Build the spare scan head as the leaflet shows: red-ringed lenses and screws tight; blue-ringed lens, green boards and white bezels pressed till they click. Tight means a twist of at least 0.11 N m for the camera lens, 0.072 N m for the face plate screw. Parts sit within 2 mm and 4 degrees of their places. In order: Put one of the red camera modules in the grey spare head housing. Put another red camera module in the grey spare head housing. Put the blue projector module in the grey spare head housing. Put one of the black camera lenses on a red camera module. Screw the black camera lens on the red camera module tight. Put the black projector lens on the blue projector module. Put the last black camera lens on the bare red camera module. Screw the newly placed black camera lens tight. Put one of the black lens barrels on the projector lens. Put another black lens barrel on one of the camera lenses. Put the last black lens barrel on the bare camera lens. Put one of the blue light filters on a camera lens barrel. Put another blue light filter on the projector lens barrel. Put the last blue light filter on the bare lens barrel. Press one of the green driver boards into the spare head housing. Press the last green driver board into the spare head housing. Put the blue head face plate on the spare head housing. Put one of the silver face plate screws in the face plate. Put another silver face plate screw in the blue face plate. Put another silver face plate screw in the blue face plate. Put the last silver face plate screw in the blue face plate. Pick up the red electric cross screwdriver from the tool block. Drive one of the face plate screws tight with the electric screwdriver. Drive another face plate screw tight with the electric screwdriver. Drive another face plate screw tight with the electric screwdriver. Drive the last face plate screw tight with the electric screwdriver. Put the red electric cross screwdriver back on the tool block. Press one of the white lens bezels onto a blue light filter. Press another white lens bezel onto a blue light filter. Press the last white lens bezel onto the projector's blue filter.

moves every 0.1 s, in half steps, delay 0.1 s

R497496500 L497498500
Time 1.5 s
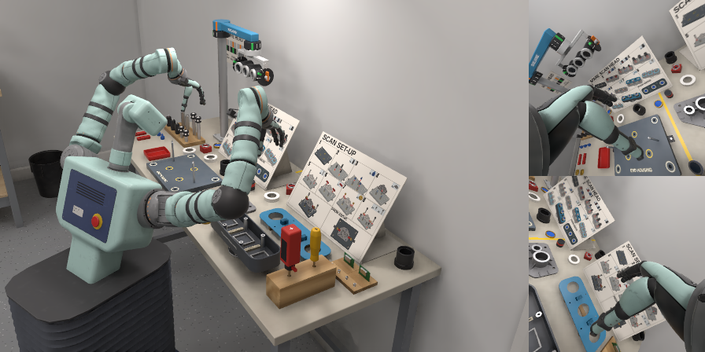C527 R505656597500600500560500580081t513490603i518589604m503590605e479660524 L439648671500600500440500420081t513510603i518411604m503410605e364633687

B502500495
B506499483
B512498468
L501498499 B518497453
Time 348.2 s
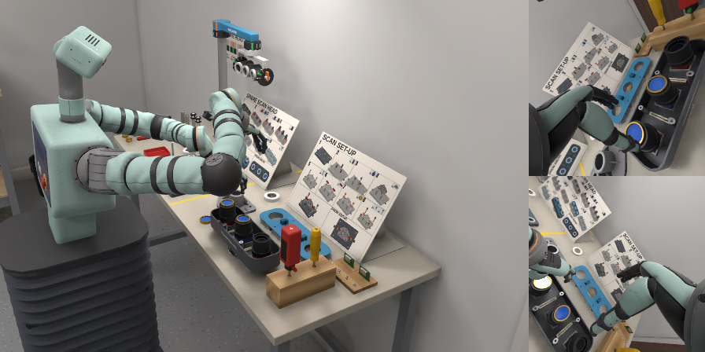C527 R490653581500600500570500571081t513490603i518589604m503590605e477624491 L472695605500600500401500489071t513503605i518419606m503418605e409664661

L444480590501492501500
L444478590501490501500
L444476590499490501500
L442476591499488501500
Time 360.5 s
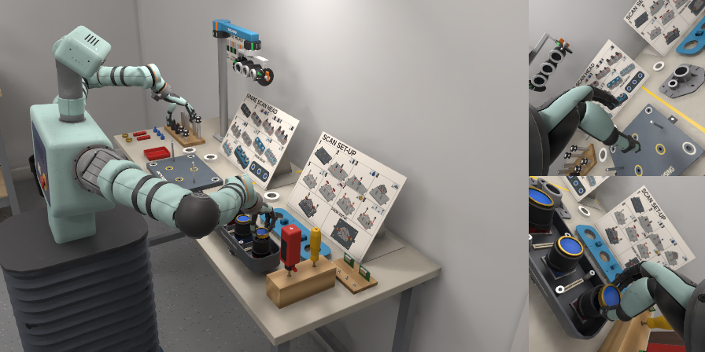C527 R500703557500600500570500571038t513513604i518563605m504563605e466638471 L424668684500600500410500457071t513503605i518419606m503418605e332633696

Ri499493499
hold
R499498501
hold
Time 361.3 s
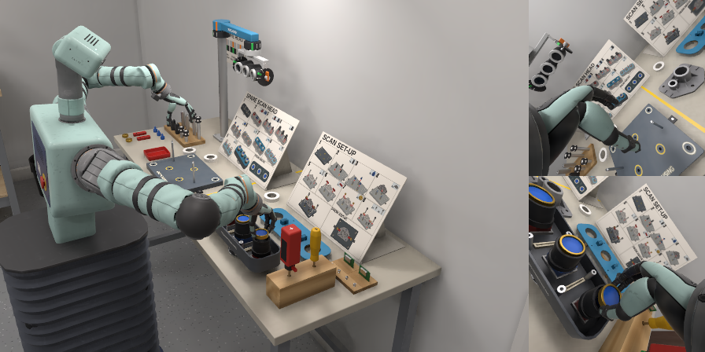C527 R500704558500600499570501571038t514513605i518563605m504563605e467639472 L424668684500600500410500457071t513503605i518419606m503418605e332633696

R499510501
R499506499
R499500499
Rt501513498
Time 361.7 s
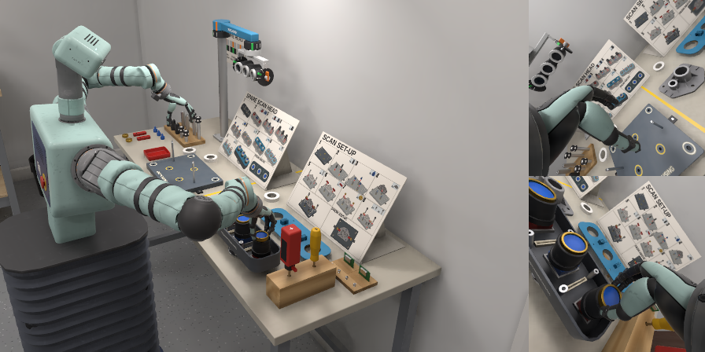C527 R500706558500600498570501571038t512512605i518563605m504563605e467640472 L424668684500600500410500457071t513503605i518419606m503418605e332633696

Rt501514497i500492498
Rt501516497i500491498m500495499
Rt501512498i500493499m500496499
Rt500504500i500498500m500499500
Rt500499500i499501500m500501500
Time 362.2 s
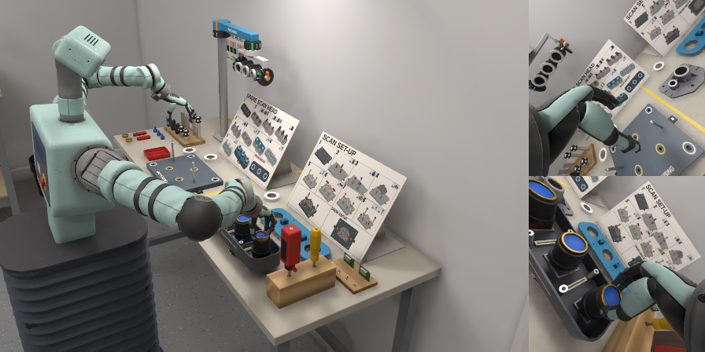C527 R500706558500600498570501571037t512513604i518563605m503563605e467640473 L424668684500600500410500457071t513503605i518419606m503418605e332633696

Rt500498500i499501500m500501500
Rt500498500i500502500m500502500
Rt500498500i500503500m500503500
Rt500495500i500507500m500508501
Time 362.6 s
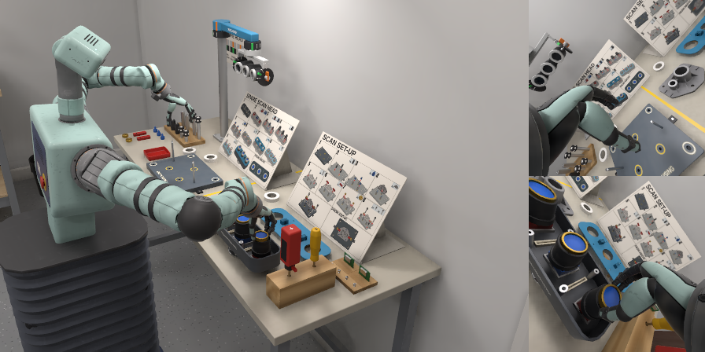C527 R500706558500600498570501571041t512510605i517564605m503564605e467640473 L424668684500600500410500457071t513503605i518419606m503418605e332633696

Rt500491500i500511500m500515501
Rt500487500i500514500m500521500
Rt501491500m500513500
Rm500504500
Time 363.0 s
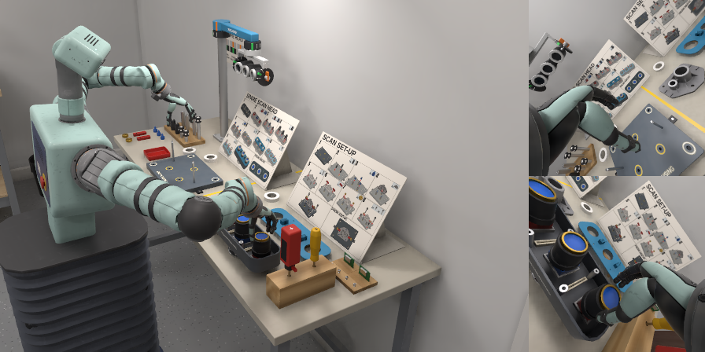C527 R500707558500600498570502571062t512502605i518576606m503578606e467641473 L424668684500600500410500457071t513503605i518419606m503418605e332633696

hold
Rm500498500
hold
R499494499
R499476499
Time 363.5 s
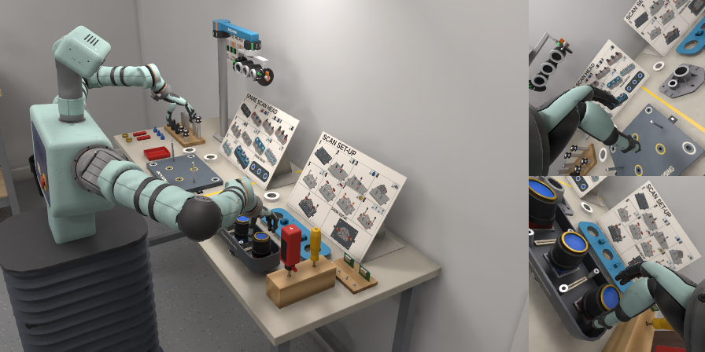C527 R500706558500600498570502571072t513497605i518581605m503582605e467640473 L424668684500600500410500457071t513503605i518419606m503418605e332633696

R497460500
R497472500
R499488499
R499496499
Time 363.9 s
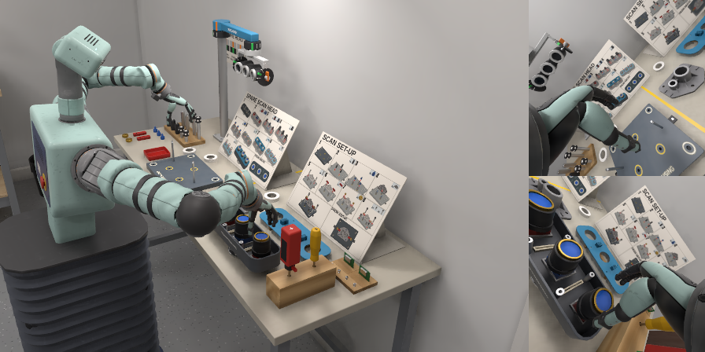C527 R500701558500600498570501571072t513497605i518581605m503582605e467637472 L424668684500600500410500457071t513503605i518419606m503418605e332633696

hold
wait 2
R497498500
R496498501
hold
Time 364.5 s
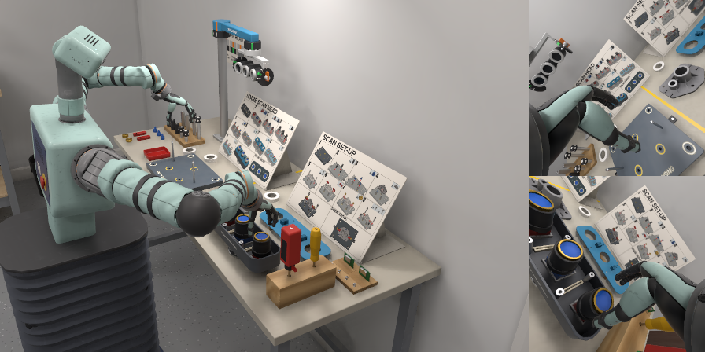C527 R500701558500600498570501571072t513497605i518581605m503582605e467637472 L424668684500600500410500457071t513503605i518419606m503418605e332633696

hold
hold
R498482491501510499500
R496468484501520499500
R495468483501524499500
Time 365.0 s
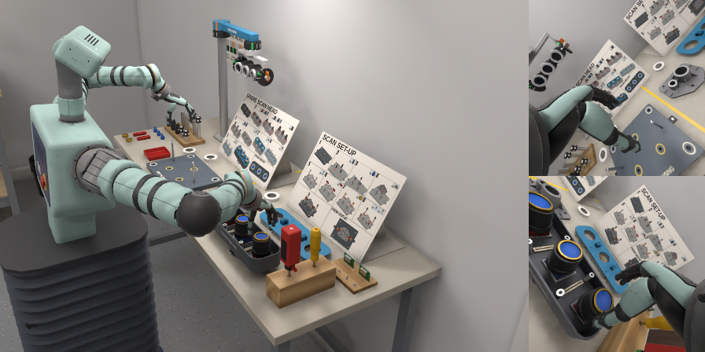C527 R499700558500600499573501569072t513497605i518581605m503582605e466637472 L424668684500600500410500457071t513503605i518419606m503418605e332633696

R496474484501522499500
R498486491
hold
hold
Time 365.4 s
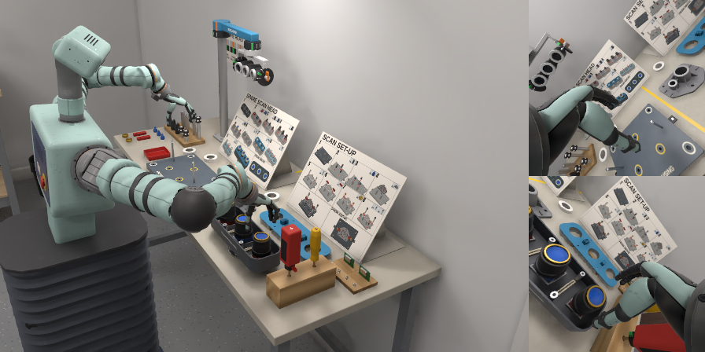C527 R499695555501600500582500558072t513497605i518581605m503582605e465633470 L424668684500600500410500457071t513503605i518419606m503418605e332633696

Ri500501500m500499500
R499496499t500498500i499503500m500488498
R499496499500502500500t500496499i497505499m501466485
Rt500494499i496506499m501461470
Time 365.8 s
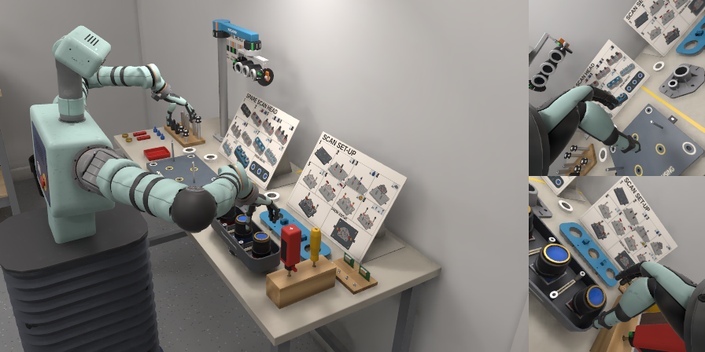C527 R499695555500600500581500558071t513497605i518582605m503579605e465633470 L424668684500600500410500457071t513503605i518419606m503418605e332633696

Rt500494499i496505499m501469461
hold
Rm501496486
Rm501499495
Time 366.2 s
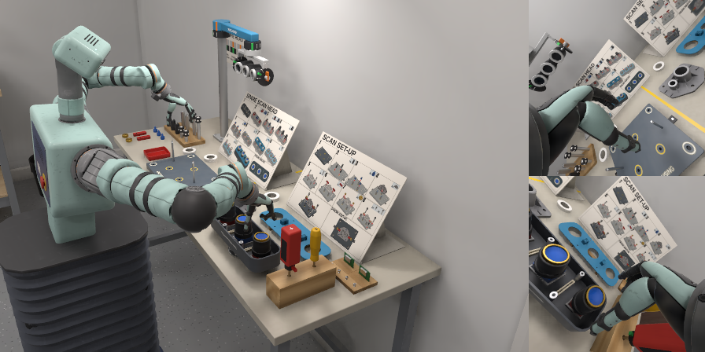C527 R499695555500600500582500557060t513490603i513588604m505537567e465633470 L424668684500600500410500457071t513503605i518419606m503418605e332633696

hold
R508498500496500496500t500505501i500495501m500500499
R525500504488502492500t500511501i500489501
R551504508482502489500t500513501i500488500e530516532
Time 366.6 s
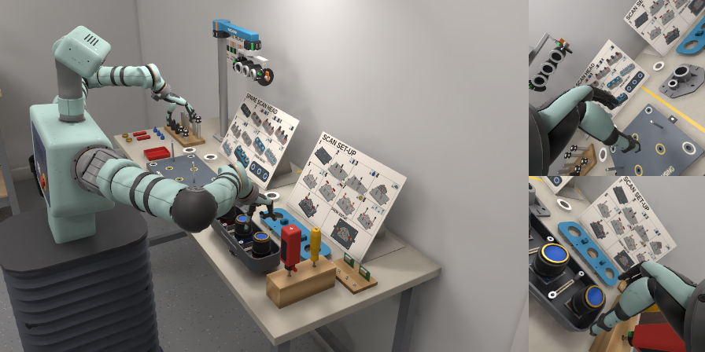C527 R500695555502600498582500557058t513490604i513586605m505536562e465634471 L424668684500600500410500457071t513503605i518419606m503418605e332633696

R579510509481502488500t500513500i500492499
R596512510482504486500t500512500i500492499
R600514509482504486500t500512500i500489500
R600514509481504485500t500512500i500488500
